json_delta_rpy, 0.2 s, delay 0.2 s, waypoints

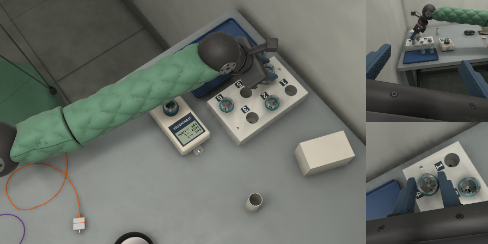R 985 -127 93, 60 27 -75, 41 -91 0, 35. L 548 268 265, 59 -80 -7, -78 -54 -31, 110. Camera 829 -683 1076, -4 38 -92, 100 6 -1

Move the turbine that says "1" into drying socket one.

{"right": {"position": {"x": 44.1, "y": -18.9, "z": 17.4}, "rotation": {"roll": 0.4, "pitch": 0.1, "yaw": 0.3}, "grip": 0.24}, "left": {"position": {"x": -0.1, "y": -0.1, "z": 0.1}}}
